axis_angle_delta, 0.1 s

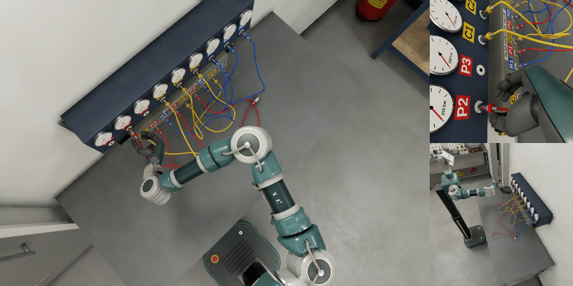R 681 -67 329, 95 16 -28, 0 -86 -51, 27, tips 15 26 124, 24 68 126, 7 67 125, -10 40 66, -22 39 59. Base. Camera 326 -86 1322, 16 -15 -97, -69 -72 0

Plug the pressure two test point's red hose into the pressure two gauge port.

position: 0.0 0.2 0.0; rotation: -0.32 -0.81 -0.49 15.0; gripper: 2.7; thumb: 0.0 0.0 0.0; index: 0.0 0.0 0.0; middle: 0.0 0.0 0.0; ring: 0.0 0.0 0.0; little: 0.1 0.0 -0.1
base: 0.0 0.0 0.0
